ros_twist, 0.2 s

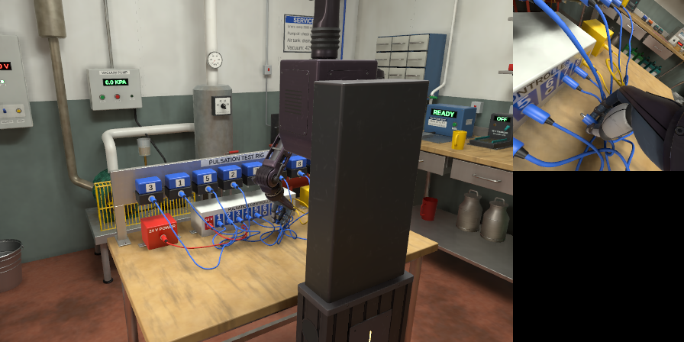R 378 -98 868, 16 14 -98, 1 -99 -14, 8, tips 14 26 106, 18 48 106, 3 46 106, -10 41 102, -23 40 92. Base. Camera -650 574 1414, 83 -47 -28, -49 -87 0

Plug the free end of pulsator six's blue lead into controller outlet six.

twist: {linear: {x: 0.013, y: -0.005, z: -0.002}, angular: {x: 0.00, y: 0.00, z: 0.00}}
gripper: {position: 0.000}
thumb: {thumb_x: 0.000, thumb_y: 0.000, thumb_z: 0.000}
index: {index_x: 0.000, index_y: 0.000, index_z: 0.000}
middle: {middle_x: 0.000, middle_y: 0.000, middle_z: 0.000}
ring: {ring_x: 0.000, ring_y: 0.000, ring_z: 0.000}
little: {little_x: 0.000, little_y: 0.000, little_z: 0.000}
cmd_vel: {linear: {x: 0.000, y: 0.000}, angular: {z: 0.00}}
